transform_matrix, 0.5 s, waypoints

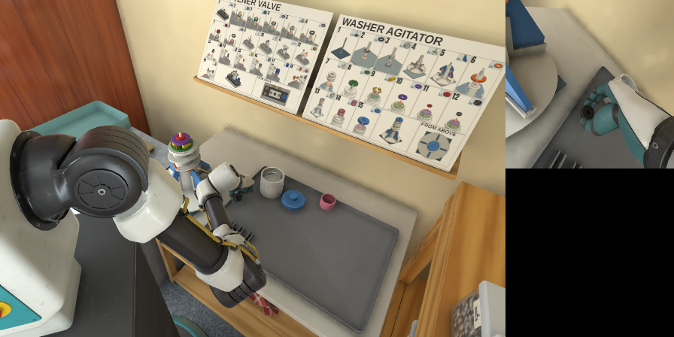R 358 -443 49, 0 0 -100, 76 -65 0, 24, tips 15 27 124, 24 65 125, 6 66 125, -10 40 59, -21 40 53. Base. Camera -299 -286 820, 70 -22 -68, -27 -96 3
matrix: 0.655 0.756 -0.004 0.358 0.756 -0.655 -0.002 -0.443 -0.004 -0.002 -1.000 0.049; gripper: 0.024; thumb: 0.015 0.027 0.124; index: 0.024 0.065 0.125; middle: 0.006 0.066 0.125; ring: -0.010 0.040 0.059; little: -0.021 0.040 0.053
base: 0.000 0.000 0.000

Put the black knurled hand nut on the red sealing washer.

matrix: 0.655 0.756 -0.005 0.358 0.756 -0.655 -0.001 -0.443 -0.004 -0.004 -1.000 0.061; gripper: 0.009; thumb: 0.017 0.047 0.118; index: 0.022 0.056 0.122; middle: 0.006 0.056 0.121; ring: -0.010 0.041 0.057; little: -0.021 0.041 0.052
